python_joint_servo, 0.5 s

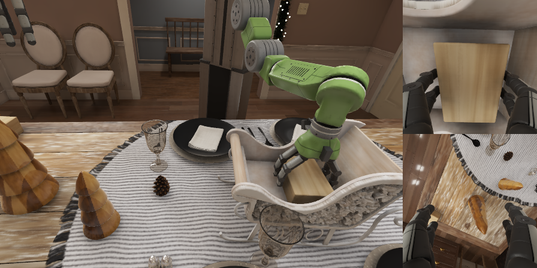R joints -12 84 -23 58 104 166 41, 687 -67 446, 0 0 -100, 26 97 0, 126, tips 18 -74 147, 18 74 147, -18 74 147, -18 -74 147. L joints 56 5 36 58 138 122 30, 340 580 141, 0 0 -100, -62 79 0, 112, tips 18 64 146, 18 -63 147, -18 -64 147, -18 64 146. Torso joints 833. Camera 828 622 548, -64 -52 -56, -65 76 3
right.servo_j([-0.211, 1.459, -0.403, 1.017, 1.814, 2.892, 0.714])
right.gripper.move(0.126)
right.move_thumb(0.018, -0.074, 0.147)
right.move_index(0.018, 0.074, 0.147)
right.move_middle(-0.018, 0.074, 0.147)
right.move_ring(-0.018, -0.074, 0.147)
left.servo_j([0.980, 0.091, 0.621, 1.012, 2.409, 2.136, 0.517])
left.gripper.move(0.112)
left.move_thumb(0.018, 0.064, 0.146)
left.move_index(0.018, -0.063, 0.147)
left.move_middle(-0.018, -0.064, 0.147)
left.move_ring(-0.018, 0.064, 0.146)
torso.move(0.833)

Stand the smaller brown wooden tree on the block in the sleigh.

right.servo_j([-0.210, 1.460, -0.405, 1.018, 1.813, 2.894, 0.712])
left.servo_j([0.964, 0.039, 0.746, 1.047, 2.315, 2.297, 0.425])
left.gripper.move(0.113)
left.move_thumb(0.018, 0.065, 0.146)
left.move_index(0.018, -0.064, 0.147)
